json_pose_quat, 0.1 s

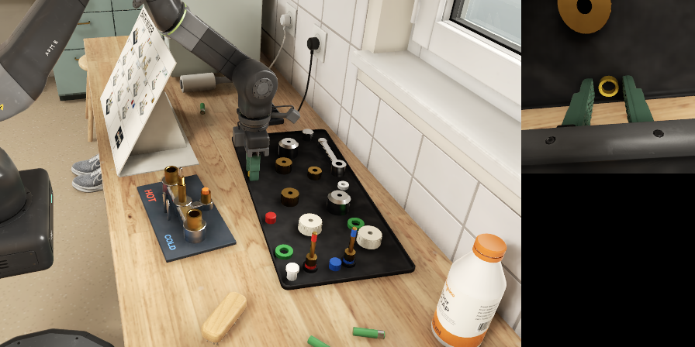R 619 -2 17, 0 0 -100, -12 -99 0, 30. Base. Camera 299 -918 670, 29 78 -56, 95 -32 4
{"arm": {"position": [0.619, -0.002, 0.017], "rotation": [0.001, -0.998, 0.061, 0.000], "gripper": 0.030}, "base": [0.000, 0.000, 0.000]}

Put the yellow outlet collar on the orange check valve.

{"arm": {"gripper": 0.000}}
